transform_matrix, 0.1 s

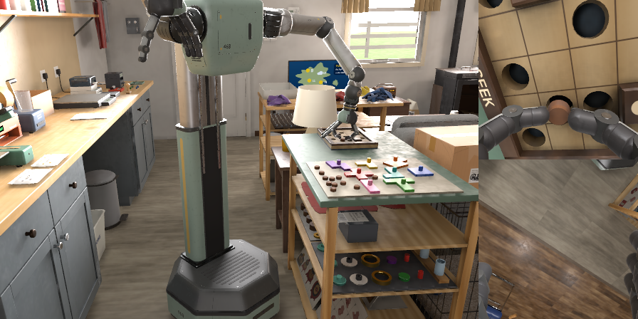R 430 -505 1295, 0 0 -100, 0 100 0, 126, tips 0 -75 145, 23 74 147, 0 74 147, -23 74 147. L 270 556 813, -12 -8 -99, 82 56 -14, 15, tips 0 18 129, 23 -95 136, 0 -15 131, -23 -95 136. Base. Camera 1276 -1068 1365, -69 64 -33, 69 73 -2
right matrix: -1.000 0.000 -0.002 0.430 0.000 1.000 0.001 -0.505 0.002 0.001 -1.000 1.295; gripper: 0.126; thumb: 0.000 -0.075 0.145; index: 0.023 0.074 0.147; middle: 0.000 0.074 0.147; ring: -0.023 0.074 0.147
left matrix: -0.562 0.819 -0.115 0.270 0.827 0.557 -0.077 0.556 0.001 -0.138 -0.990 0.813; gripper: 0.015; thumb: 0.000 0.018 0.129; index: 0.023 -0.095 0.136; middle: 0.000 -0.015 0.131; ring: -0.023 -0.095 0.136
base: 0.000 0.000 0.000

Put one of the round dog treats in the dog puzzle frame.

right matrix: -1.000 -0.001 -0.001 0.430 -0.001 1.000 0.002 -0.505 0.001 0.002 -1.000 1.295
left matrix: -0.562 0.819 -0.114 0.270 0.827 0.557 -0.076 0.555 0.001 -0.137 -0.991 0.810; gripper: 0.012; thumb: 0.000 0.017 0.128; index: 0.023 -0.098 0.133; middle: 0.000 -0.013 0.130; ring: -0.023 -0.098 0.133
